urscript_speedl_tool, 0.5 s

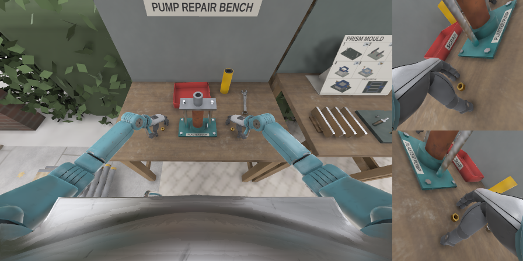R 212 638 408, -2 100 2, -49 -3 87, 87, tips 15 -7 123, 21 94 125, 5 96 125. L -197 638 411, 1 100 2, -51 2 -86, 73, tips 15 2 124, 21 -87 126, 4 -86 125. Base. Head 0 58. Camera 651, 0 85 53, 100 0 0

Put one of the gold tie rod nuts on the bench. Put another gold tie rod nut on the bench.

speedl(in_tool([0.000, 0.000, 0.000, 0.00, 0.00, 0.00]), a=5) # right
rq_move(81) # right
set_thumb([0.001, 0.013, 0.000]) # right
set_index([0.002, 0.000, 0.000]) # right
set_middle([-0.002, -0.004, 0.000]) # right
speedl(in_tool([0.000, 0.000, 0.000, 0.00, 0.00, 0.00]), a=5) # left
rq_move(124) # left
set_thumb([0.001, -0.039, 0.000]) # left
set_index([0.000, 0.022, -0.002]) # left
set_middle([0.002, 0.013, -0.002]) # left
set_base([0.000, 0.000, 0.000])
set_head([0.00, 0.00])
